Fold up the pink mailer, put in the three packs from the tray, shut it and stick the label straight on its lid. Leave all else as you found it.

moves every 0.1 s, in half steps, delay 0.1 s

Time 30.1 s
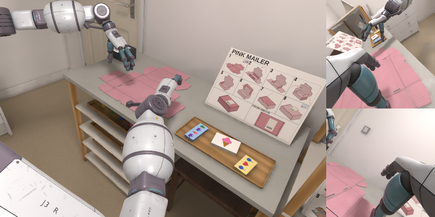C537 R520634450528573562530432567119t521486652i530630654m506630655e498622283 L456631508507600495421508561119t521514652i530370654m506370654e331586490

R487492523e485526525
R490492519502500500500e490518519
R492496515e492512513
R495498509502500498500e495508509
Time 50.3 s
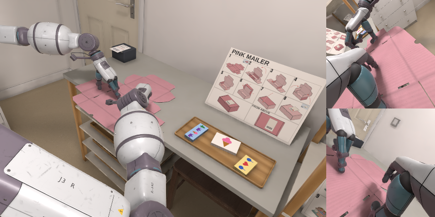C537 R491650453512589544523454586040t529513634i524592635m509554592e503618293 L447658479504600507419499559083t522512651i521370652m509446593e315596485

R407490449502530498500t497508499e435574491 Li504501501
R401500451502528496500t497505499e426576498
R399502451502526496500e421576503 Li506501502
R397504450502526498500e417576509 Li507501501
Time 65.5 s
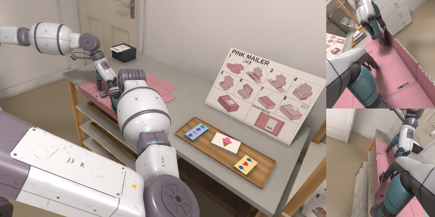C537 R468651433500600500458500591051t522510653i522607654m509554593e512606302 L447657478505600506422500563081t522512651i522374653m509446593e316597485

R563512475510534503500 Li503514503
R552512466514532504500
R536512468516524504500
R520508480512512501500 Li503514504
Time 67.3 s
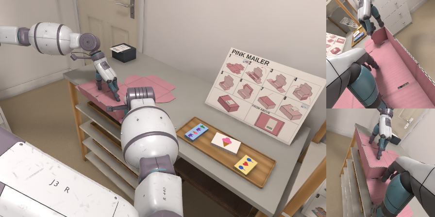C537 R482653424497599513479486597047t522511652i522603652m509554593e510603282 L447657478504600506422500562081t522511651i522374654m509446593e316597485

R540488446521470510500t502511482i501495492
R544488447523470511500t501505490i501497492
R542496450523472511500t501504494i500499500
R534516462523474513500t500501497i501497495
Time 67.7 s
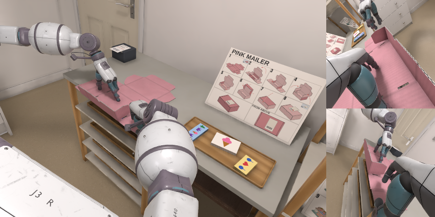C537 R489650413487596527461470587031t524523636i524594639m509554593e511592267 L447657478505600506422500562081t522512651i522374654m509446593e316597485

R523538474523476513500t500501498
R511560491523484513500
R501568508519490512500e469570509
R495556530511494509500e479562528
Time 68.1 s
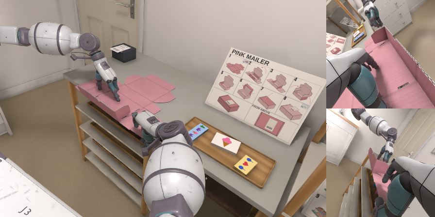C537 R492657409475588540453453575028t524524633i525592635m509554593e506597262 L447657478505600506422500562081t522512651i522374654m509446593e316597485

R493532545506498505500e489548541 Lt499497501
R494512554502500502500e499532544
R494500552e506520541
R498476538500498500500e511502527 Li502513503
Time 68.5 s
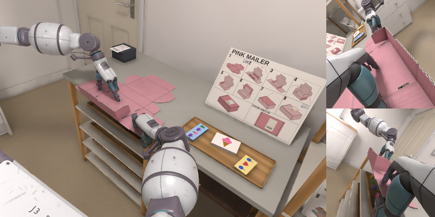C537 R490662418471586543453448572029t524524634i525592635m509554593e503608269 L447657478505600506422500562081t522512651i522375654m509446593e316597485

R500456522e513486511
R498438514502496500500e515478506
R492430517502494502500e515480512
R487424527502490502500e517482524
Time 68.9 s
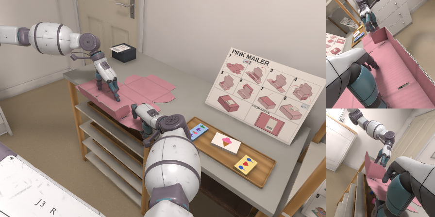C537 R489652422471585543451448570029t524524634i525592635m509554593e505607273 L447657478505600506422500563081t522512651i522375654m509446593e316597485

R480424538500488502500e520484536
R471430547498486500500 Lt499497500
R466438557496484498500
R461450562494482497500t500500499
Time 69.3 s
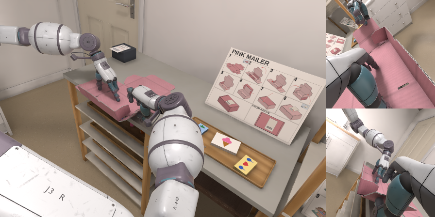C537 R484637429467585540445448566029t524524634i525592635m509554593e509603280 L447657478505600506422500563081t522511651i522375654m509446593e316597485

R459462562494482495500
R457474560494484495500e513500584
R462482556496486496500t499501500e509498578
R478490538496490498500
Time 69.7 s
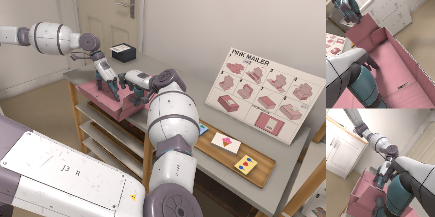C537 R475629441465588533436452560029t524524633i525592635m509554593e512604297 L447657478505600506422500563081t522511651i522374654m509446593e316597485

R492498515498496500500
hold
hold
Li503513503
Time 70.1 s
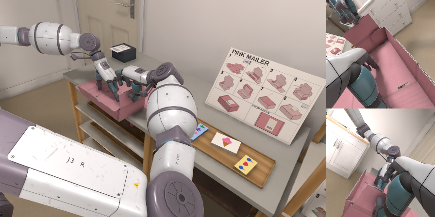C537 R473628443465588531434453559028t523524633i525592635m509554593e513604303 L447657478505600506422500563081t522511651i522374654m509446593e316597485

Rt501500500 Lt500497500
R514508498
R538514486
R559522476
R569530475
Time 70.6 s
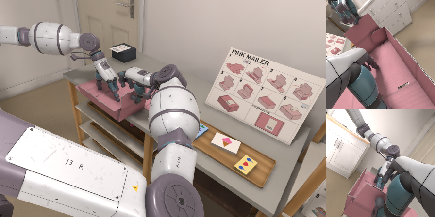C537 R476629442465588531434453559028t524524633i524592635m509554593e513604301 L447657478505600506422500563081t522512651i522374654m509446593e316597485

R568536481498500500500
R567542491496500498500e502496498
R568540504493500493500
R568536518491500491500 Lt500497501
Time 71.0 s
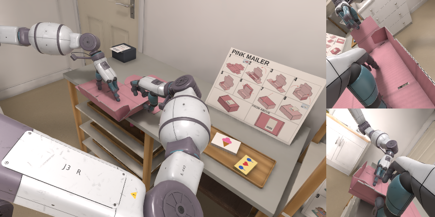C537 R491636437466589530434454559028t524524633i525592635m509554593e513604298 L447657478505600506422500563081t522512651i522374654m509446593e316597485

R565528531487500487500
R561522545486500482500
R552520554484500480500
R538534557480500480500e507478579
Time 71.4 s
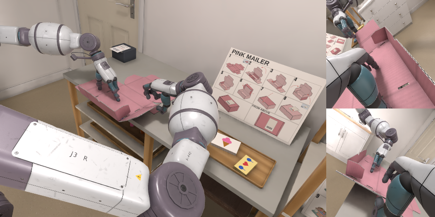C537 R504641444474594523430466562028t524524633i524592635m509554593e514602308 L447657478505600506422500563081t522512651i522375654m509446593e316597485

R522548555480500480500e504482575
R509556549482500480500
R500548536488500485500
R500524520
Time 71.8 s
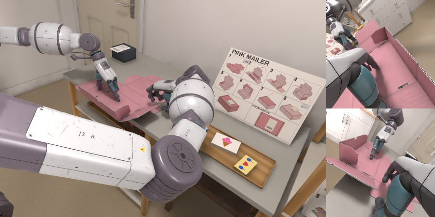C537 R509651453487599510426483565028t524524633i525592635m509554593e514600323 L447657478505600506422500563081t522511651i522375654m509446593e316597485

R501508506 Li502513503
R504504502500502498500
R502504502
hold
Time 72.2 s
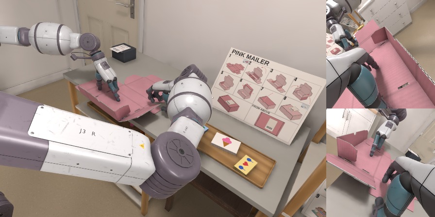C537 R509652454490599509426486566028t524524633i524592635m509554593e514600326 L447657478505600506422500563081t522511651i522375654m509446593e316597485

hold
hold
hold
hold
hold
hold
hold
hold
hold
hold
hold
hold
hold
hold
hold
Lt501497500
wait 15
R497522508
R492538513500498500500
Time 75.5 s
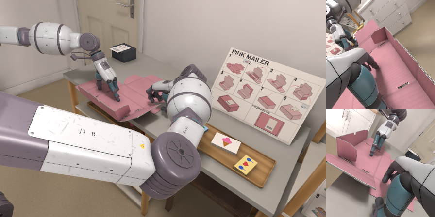C537 R508652454490599509426486566028t524524633i524592635m509554593e514600326 L447657478505600506422500563081t523511651i522374654m509446593e316597485

R491548513
R493540511
R493530509
R493516511
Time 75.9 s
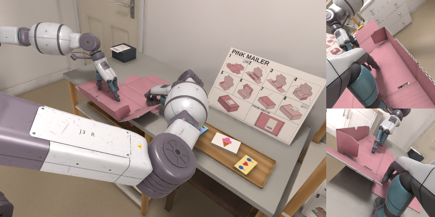C537 R507660456489599509426486565028t524524633i525592635m509554593e512603328 L447657478505600506422500563081t523511651i522374654m509446593e316597485

R488514515 L496534502
R486514515
R491514511t500499502
R495514508
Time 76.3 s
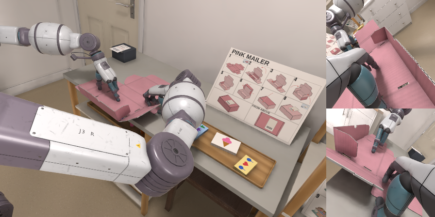C537 R505660458490599509426487566028t524525632i525592635m509554593e511604330 L447657478505600506422500563081t522511651i522374654m509446593e316597485

hold
Rt499499501
hold
Rt499500501 Lt502497501
R497512506502500504500
R500506504507500509500
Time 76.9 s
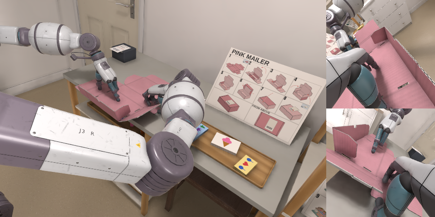C537 R504660458491599509426487566029t524523633i524592635m509554593e511604330 L447657478505600506422500563081t522511651i522374654m509446593e316597485

R502498502512500515500e497510488
R502490502514500520500
R502482504518500522500
R500476504521500525500t499502500
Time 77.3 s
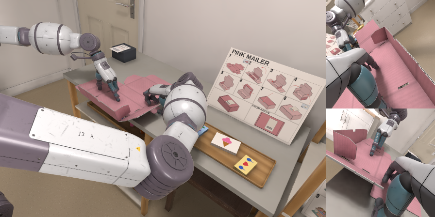C537 R504658458483597515427477565030t524523634i524592635m509554593e511605328 L447657478505600506422500563081t523512651i522375654m509446593e316597485

R495470508521500525500t500502499
R491466513521500525500t500503499
R481464522518500522500t500503498
R468466531512498515500
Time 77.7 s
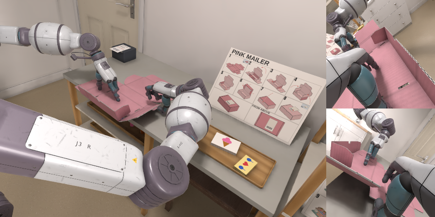C537 R504651459468590529433457560030t524522635i525592635m509554593e509610325 L447657478505600506422500563081t523512651i522375654m509446593e316597485

R455474541505498507500t500503499
R446490550496500498500e498494532
R444510554489500491500e500488538
R444526554485498486500t501496503e499486546
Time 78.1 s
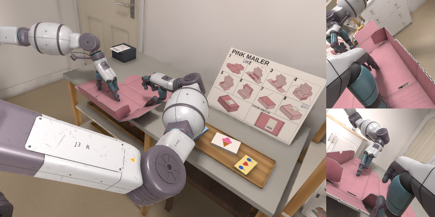C537 R497643465464587533435451558024t523529630i524592635m509554593e508610328 L447657478505600506422500563080t523512651i521376654m509446593e316597485

R446536550486498484500t501493504e494488550
R453526547484500482500t501496502
R459530540484500480500
R466538532484500482500t500499501
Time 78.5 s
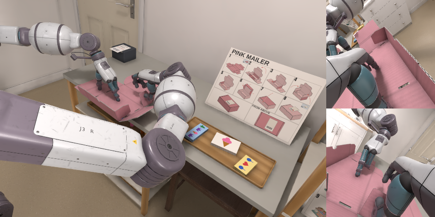C537 R486648474474594522429466562029t525524633i524592635m509554593e507607338 L447657478505600506422500563080t524511651i522375654m509446593e316597485

R475540527486500484500
R481540522487502487500
R488534517491500489500t499500500
hold
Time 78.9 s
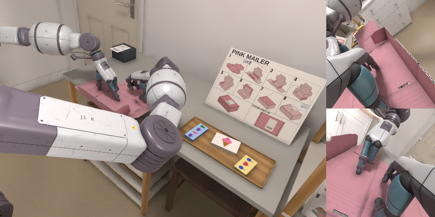C537 R480655479485598512426481565030t525523634i524592635m509554593e506605347 L447657478505600506422500563080t524511651i522375654m509446593e316597485

R500508504498500498500t499501500
L496534502
hold
hold
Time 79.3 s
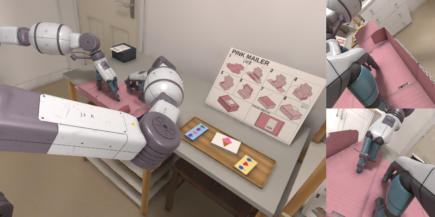C537 R480657480489599510426485565029t524524634i524592635m509554593e505604349 L447657478505600506422500563080t524511651i522375654m509446593e316597485

R513482493507500509500t500500499 Li503513503
R528456481511500513500e517498460
R546442467511500513500e526488449
R551442459507500509500e528482449
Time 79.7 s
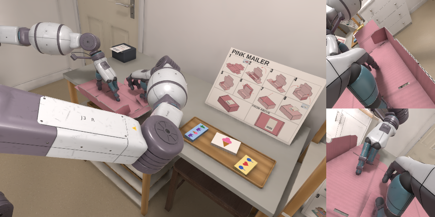C537 R483651477484598515427478565029t524524633i524592635m509554593e507604345 L447657478505600506422500563080t524511651i522375654m509446593e316597485

R544438451500500502500t500500501e530470449
R532430447494500495500e534458451
R520428450491500493500
R513440457491500493500 Lt500497500
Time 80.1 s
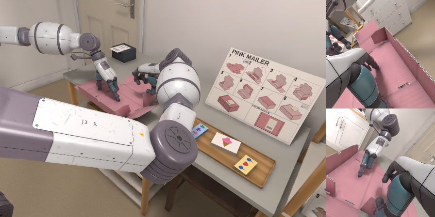C537 R490637466484598515427478565029t524524633i524592635m509554593e513598334 L447657478505600506422500563080t524511651i522375654m509446593e316597485

R507464477
R505488492
R502504502498498500500
hold
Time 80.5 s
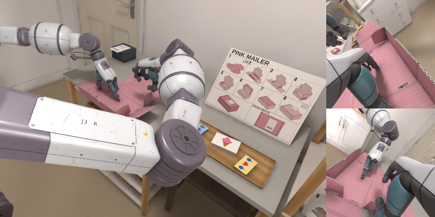C537 R491630461487598512426482565029t524524634i524592635m509554593e516593329 L447657478505600506422500563081t523512651i522375654m509446593e316597485

hold
hold
Rt501499502i500503504m499500503
Rt501491513i500513515m499504522
Rt500477519i502527519m497527549
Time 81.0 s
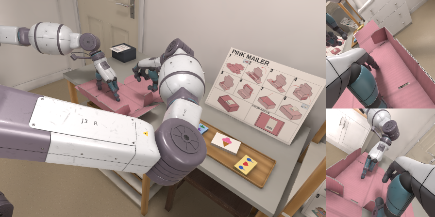C537 R492630461487598512426483565031t524523635i524594638m508554595e516593330 L447657478505600506422500563081t524512651i522375654m509446593e316597485

Rt498469515i503529512m497553553
Rt499472505i506522502m498563537
Rt498485499i504510499m500547513
Rt498494498m501526501 Lt500497501
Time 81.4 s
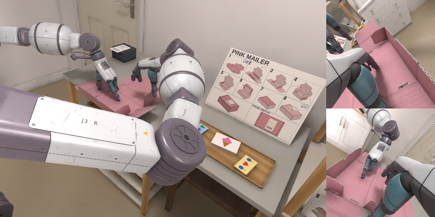C537 R492630461487598512426483565110t523489653i529628654m505612655e516593330 L447657478505600506422500563081t524512651i522375654m509446593e316597485

Rm501512499
hold
Rt500499500m500502500
Rt500509502i500498501m500498500 L494528501t498487504i500512503
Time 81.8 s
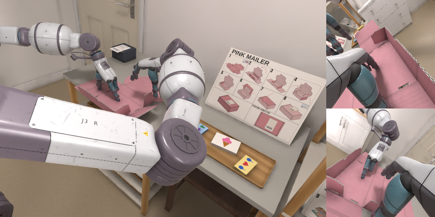C537 R492630461487598512426483565119t521486651i530630653m506630655e516593330 L447657478505600506422500563081t523512651i522376654m509446593e316597485

Rt500512502i500495501m500494500 L494500501t498486502i500510501
Rt500514501i500492501m500491500 L496468502t498483502i500512501
Rt500511500i500491500m500489500 L498432504t500488500i501512500e502464514
R492500499500502498500t500504500i500490500m500489500 L498406500502500502500t500492499i500508499e500454518
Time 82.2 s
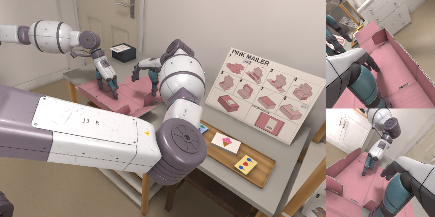C537 R492630461487598512426483565106t521498653i530624655m506624655e516593330 L446655478503600507422498563063t522499654i522386655m509446593e315596486

R462500500501502490500t500502500i500497500m500499500 L490400499500496502500t500497500i500502500e490454517
R429502502502504480500t500510501i500495501m500497500 L474414495498492502500e473462511
R405504506503506474500t500502500i500499500 L446446498496480502500t500489500i500511500m500500498
R403514507503506472500i500497500m500495500 L418476495492468501500t500499500i500501500m500500499
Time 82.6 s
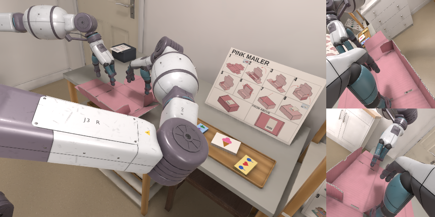C537 R483631462497599513426489567088t521508654i529615655m506616655e517592329 L443634478502600507420497559053t521492654i522391655m509446593e313587489

R421542505502504478500i500498499 L406498492490464499500t500499500i500500499
R451568507503502488500t500503500i500499500m500499500e489522509 L409500488490464497500t500504500i500497500m500500501
R477588504500500496500t500511500i500495501m500497500 L419510483492464495500t500502500i500499500
R494586503t500499500i500499500m500499500 L428516478495464493500
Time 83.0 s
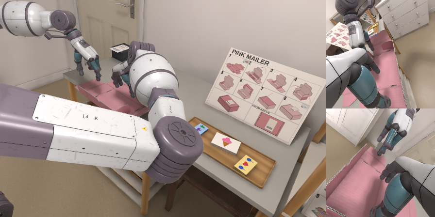C537 R469640464510599514427498569085t521507653i529613655m506613655e516594332 L424633476502600502407501537049t522489654i522394655m509446592e291583486

R496574500 L435524473495464489500
R498554500 L441526469498466486500
R498542500 L443528466498466484500
R500534500 L445530466498466484500
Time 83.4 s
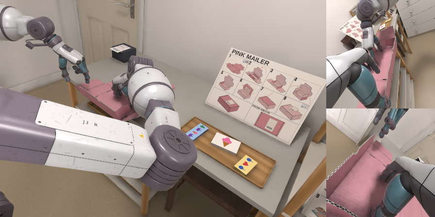C537 R469654464510599514427498569086t521505653i529611655m506611655e513600332 L412638470510600501401510512050t521490654i522393655m509446593e270579478

R500524498 L447532466498466486500
Ri501501500 L451532466500468486500
L457530469500472486500
L464524476499476488500
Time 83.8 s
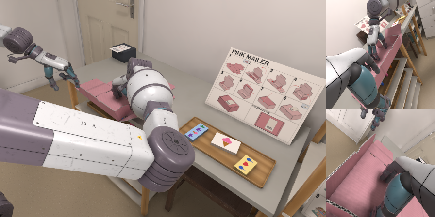C537 R468655464510598514427498569087t520504653i529611654m506611655e512601332 L401643463520598504403521489050t521490654i522393655m509446593e255575469

Rt502500500 L481514488499486494500
L496504498
Ri502501500
hold
